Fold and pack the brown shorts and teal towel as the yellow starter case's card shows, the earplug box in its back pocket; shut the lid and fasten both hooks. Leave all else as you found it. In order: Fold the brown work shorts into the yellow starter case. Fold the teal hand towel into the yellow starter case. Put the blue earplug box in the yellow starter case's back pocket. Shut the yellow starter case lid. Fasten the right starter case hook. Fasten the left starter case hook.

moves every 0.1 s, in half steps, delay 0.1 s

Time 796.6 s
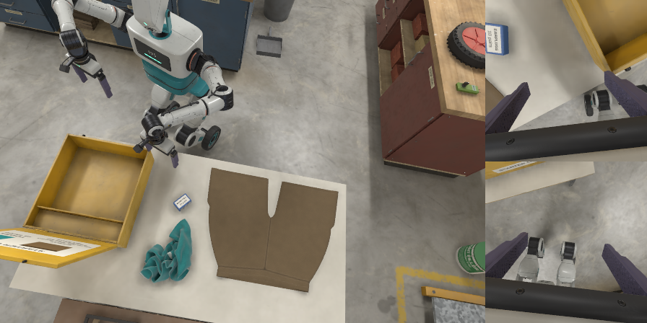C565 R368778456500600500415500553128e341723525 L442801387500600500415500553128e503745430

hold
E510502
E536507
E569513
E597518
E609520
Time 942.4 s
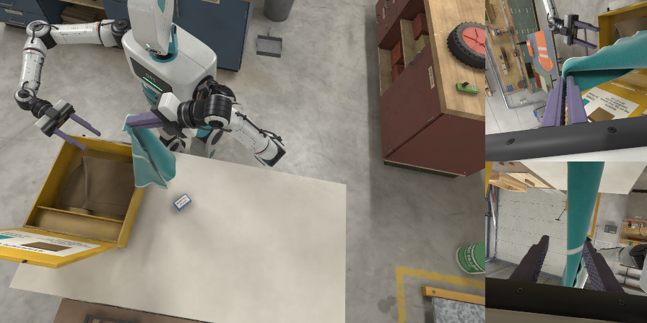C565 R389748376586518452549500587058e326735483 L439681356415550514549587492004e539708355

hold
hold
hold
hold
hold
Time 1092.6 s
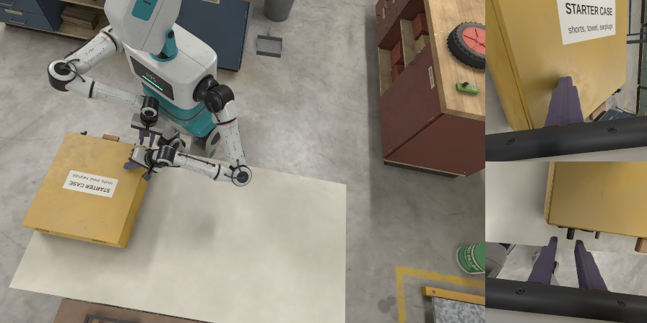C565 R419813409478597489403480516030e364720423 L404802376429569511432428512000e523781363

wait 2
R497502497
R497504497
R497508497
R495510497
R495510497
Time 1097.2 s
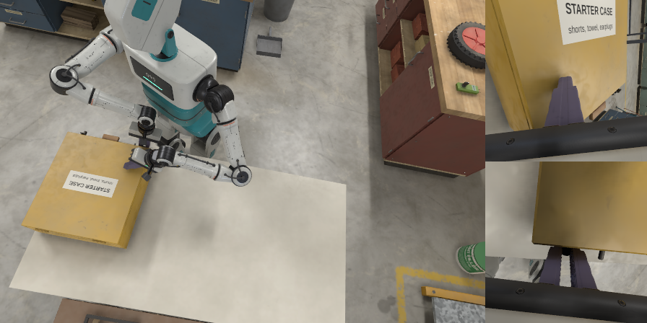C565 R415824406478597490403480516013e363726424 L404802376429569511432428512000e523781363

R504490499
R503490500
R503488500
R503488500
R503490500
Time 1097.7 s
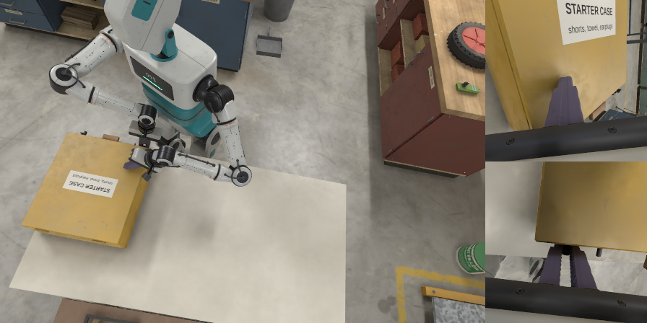C565 R415822406477597490403479516013e363725424 L404802376429569512432428512000e523781363

R501490502
R501490502
R501490502
R500488500
R500488500
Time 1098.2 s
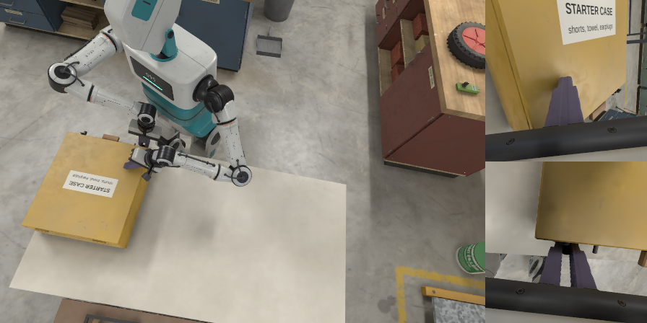C565 R415820406477597490404479516013e363723424 L404802376429569512432428512000e523781363

R500490500
hold
hold
R503496500
hold
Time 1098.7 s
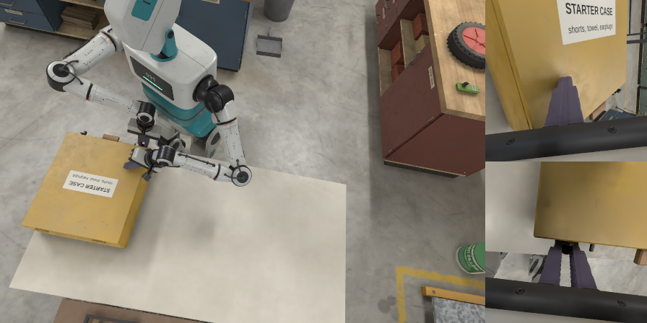C565 R415818406478597490403479516013e362722424 L404802376429569512432428512000e523781363

hold
R503498500500498500509
R500498500
R498498501
R497496503
R493498504
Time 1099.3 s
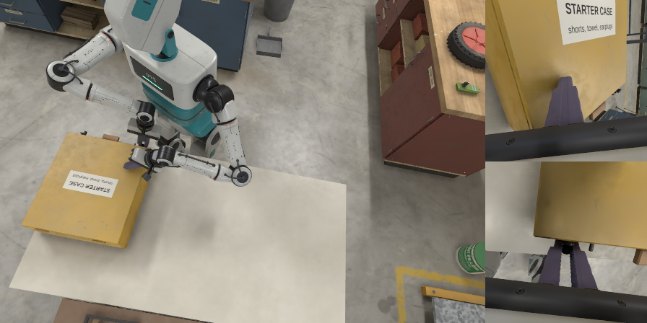C565 R415818406478597490403479515022e362722425 L404802376429569512432428512000e523781363

R491500502
R493500501
R494496500
R494492500
R493492501
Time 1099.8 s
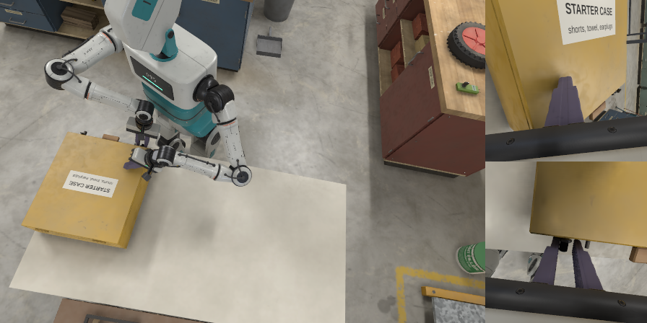C565 R413817407478597489403479515022e361721425 L404802376429569511432428512000e523781363

R493494501
R493494501
R493494501
R493494501
R493494501
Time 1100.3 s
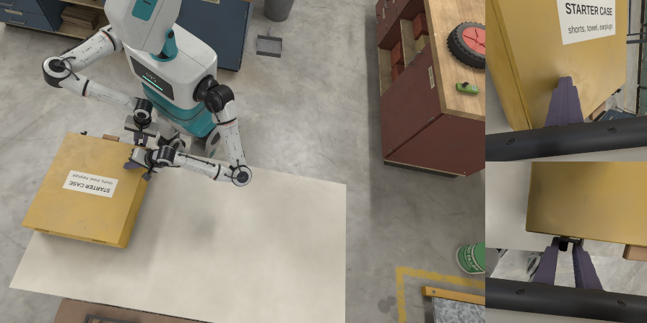C565 R412815407478597489403479515022e359720427 L404802376429569511432428512000e523781363

R493494501
R493494501
R493496501
R493496501
R493496501
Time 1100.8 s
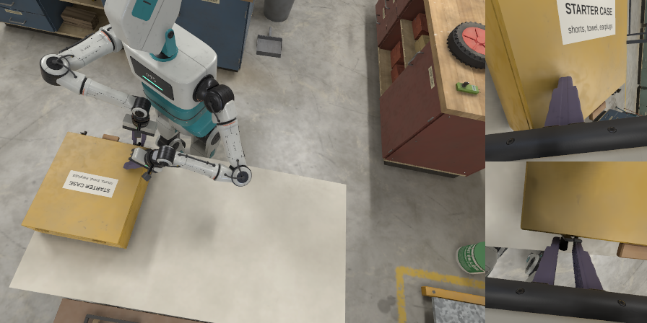C565 R411813408478597489403479515022e358719428 L404802376429569511432428512000e523781363

R494496500
R493496498
R492496499
hold
hold
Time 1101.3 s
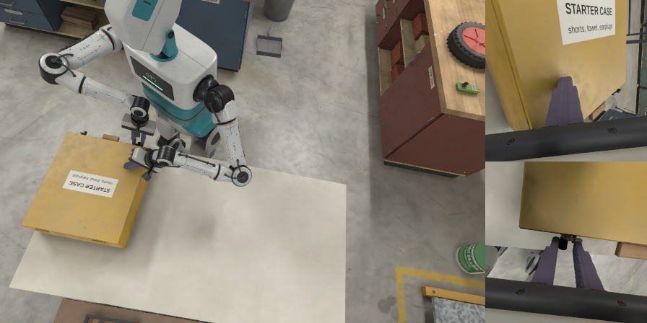C565 R410813408478597490403480515024e357718429 L404802376429569512432428512000e523781363

R500498500500500500516
R505496503
R509490516
R508482528e504482502
R498480523500500497500
R489480512500502494500
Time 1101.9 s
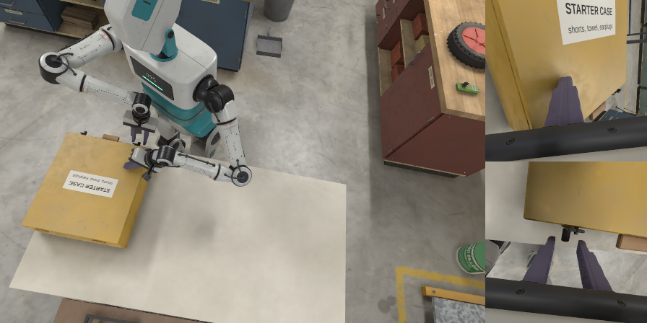C565 R412810411478597489403480515040e358716429 L404802376429569511432428512000e523781363

R474480507501502492500
R460480508501500492500
R448482510501500492500
R441482511501500492500
R438484511501500492500
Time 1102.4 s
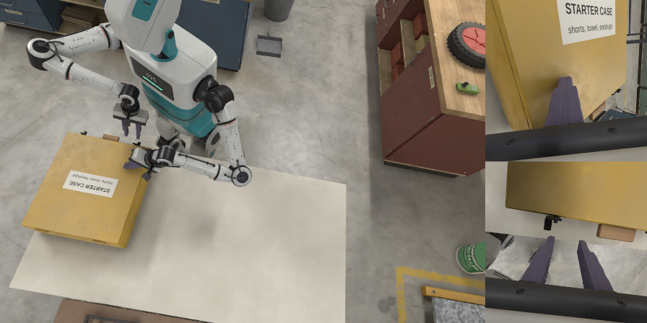C565 R403804414485598489402487516040e345713441 L404802376429569511432428512000e523781363

R437486509501500492500
R443488510502502493500
R448490510502502496500
R450490509500500497500
R448488510500500497500e482496565
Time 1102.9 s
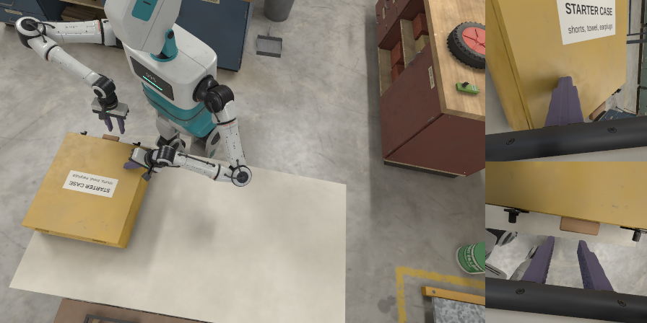C565 R388800418492599490402494516040e332713464 L404802376429569511432428512000e523781363

R447490509
R448490508
R448490510500500497500
R448492510
R448494510
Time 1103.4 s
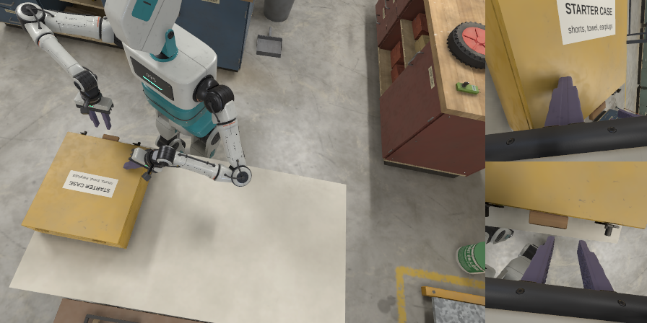C565 R373797421495599489401497516040e327714482 L404802376429569512432428512000e523781363

R448494510502502499500
R448494510
R448494510500500497500
R453496509
R458498507
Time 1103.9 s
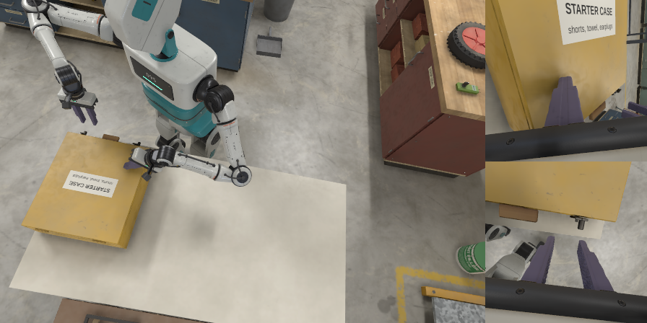C565 R359795424497599490401499516040e327717497 L404802376429569511432428512000e523781363

R470498505e503498519
R479500503
R487500500500500500500
hold
hold
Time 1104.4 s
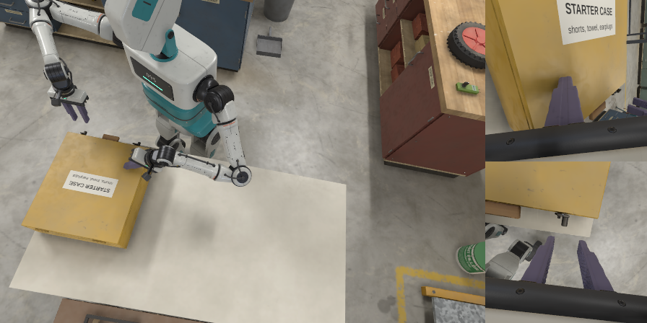C565 R352794425498599489401500516040e327718502 L404802376429569511432428512000e523781363

hold
R493496501500500500540 L507504499
R486492502500500500540 L511488498
R483488502500500500540 L514472498
R486488502500500500540 L511462498
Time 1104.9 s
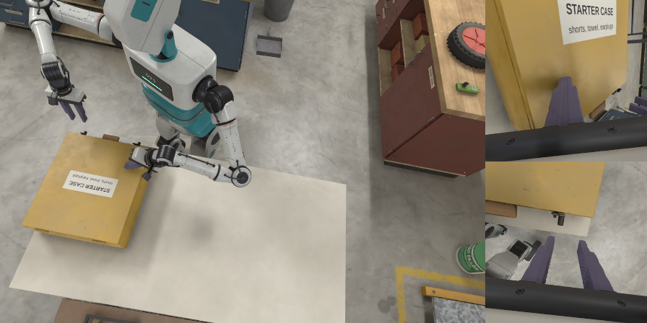C565 R350793426498599489401500516040e327718503 L406800376430571512430429512000e523780362

R491494502500500500540 L507478499
R496500501500500500540
R500500500500500500540
R500502500500500500527
hold
